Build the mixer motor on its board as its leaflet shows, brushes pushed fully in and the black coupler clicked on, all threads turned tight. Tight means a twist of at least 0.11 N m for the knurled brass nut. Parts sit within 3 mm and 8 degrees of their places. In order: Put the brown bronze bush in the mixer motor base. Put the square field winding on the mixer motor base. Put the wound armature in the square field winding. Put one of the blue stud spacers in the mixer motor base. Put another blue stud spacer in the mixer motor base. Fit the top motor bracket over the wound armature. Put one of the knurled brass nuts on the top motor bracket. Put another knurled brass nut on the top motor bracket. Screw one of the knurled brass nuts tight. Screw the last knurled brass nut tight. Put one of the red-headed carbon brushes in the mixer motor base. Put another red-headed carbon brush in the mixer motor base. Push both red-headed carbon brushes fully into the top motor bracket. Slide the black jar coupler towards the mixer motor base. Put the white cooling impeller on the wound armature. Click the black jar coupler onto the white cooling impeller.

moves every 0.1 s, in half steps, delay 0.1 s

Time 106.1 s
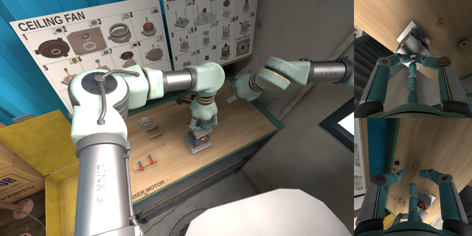C555 R557620366484585551518553417031t500476647i521512647m480512646e634561319 L523632334504600496481504598012t500514643i511492643m488492644e465554297

L497510493
L498502494
L497496497
L497498497
L497502499
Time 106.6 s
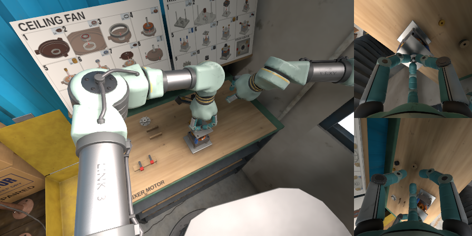C555 R557620366484585550518553417031t500476647i521512647m480512646e634561319 L522632334503600495481505598012t500514644i511493643m488493644e465554297

L499506498
L499512496
L499514496
L497516497
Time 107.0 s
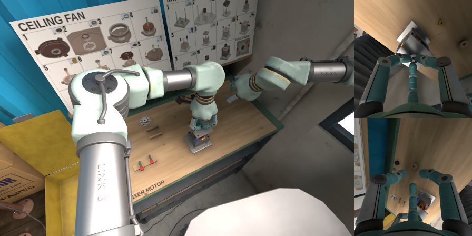C555 R557620365484585551518553417031t500476647i521512647m480512646e634561319 L523632334504600496481505598012t500514644i511493643m488493644e465554297

L497518497
hold
hold
L498514494
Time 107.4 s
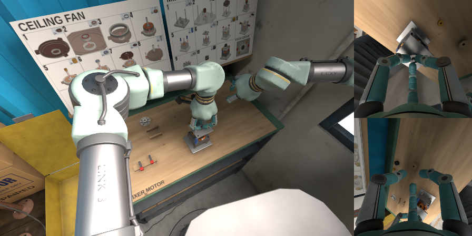C555 R557620366484585551518553417031t500476647i521512647m480512646e634561319 L523632334504600496481504598012t500514643i511492643m488492644e465555297

L498510494
L498504494
L496498495
hold
L497502497
L497506497
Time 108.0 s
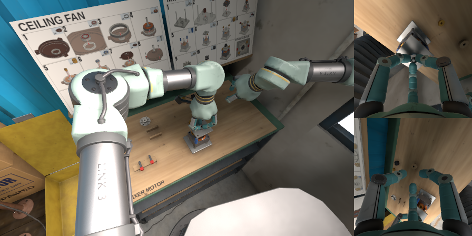C555 R557620366484585550518553417031t500476647i521512647m480512646e634561319 L522632334503600495481505598012t500514644i511493643m488493644e465554297

L497512497
L497514497
L497516497
hold
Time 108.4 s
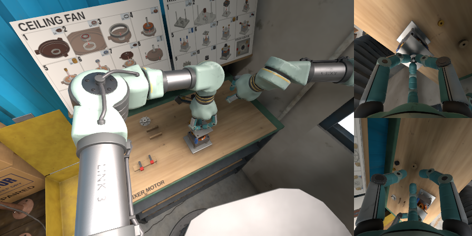C555 R557620365484585551518553417031t500476647i521512647m480512646e634561319 L522632334504600496481505598012t500514644i511493643m488493644e465555297

L497516497e508510503
Le505510502
hold
hold
